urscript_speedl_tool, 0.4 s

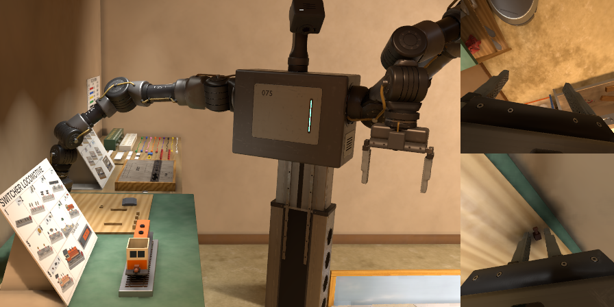R -645 575 1686, -31 94 13, -87 -34 36, 28. L 362 256 981, 0 100 0, 89 0 -45, 110. Base. Camera 605, 1 21 98, 100 -4 0

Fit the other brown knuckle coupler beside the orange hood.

speedl(in_tool([0.000, -0.002, -0.001, 0.00, 0.00, 0.00]), a=5) # right
rq_move(255) # right
speedl(in_tool([0.000, 0.000, 0.000, 0.00, 0.00, 0.00]), a=5) # left
rq_move(0) # left
set_base([0.000, 0.000, 0.000])
